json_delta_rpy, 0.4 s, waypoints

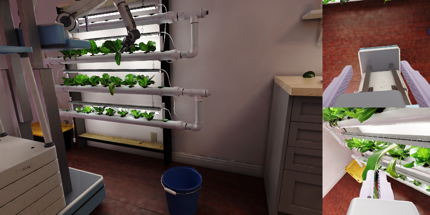R 645 -312 1139, 49 78 -38, 55 -62 -56, 6. L 602 9 1312, 0 0 -100, 0 -100 0, 80. Camera -654 -1199 1065, 89 39 -24, 39 -92 -3

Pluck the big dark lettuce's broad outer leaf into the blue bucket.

{"right": {"position": {"x": -41.6, "y": -165.1, "z": -0.2}, "rotation": {"roll": -25.0, "pitch": 7.4, "yaw": -6.1}, "grip": 0.00}, "left": {"position": {"x": 0.0, "y": 0.0, "z": 0.1}}}
